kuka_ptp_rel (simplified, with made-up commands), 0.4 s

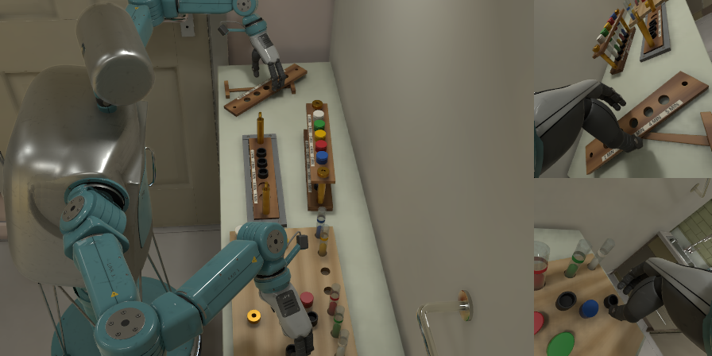R joints 137 73 -121 124 65 -102 114, 466 -426 65, 0 1 -100, 36 -93 -1, 35, tips 15 22 124, 21 72 126, 4 72 125. L joints 109 86 -93 97 117 -66 -47, 483 424 48, 0 0 -100, -61 80 0, 68, tips 15 -5 124, 21 -88 126, 5 -88 125. Torso joints 191. Base. Camera 367 -965 1066, 6 70 -72, 100 -8 0

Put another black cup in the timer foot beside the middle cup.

R: PTP_REL {A1 -0.51, A2 -0.12, A3 -0.22, A4 -0.20, A5 -0.55, A6 0.11, A7 0.07}
R: GRIP(34.8)
L: GRIP(67.4)
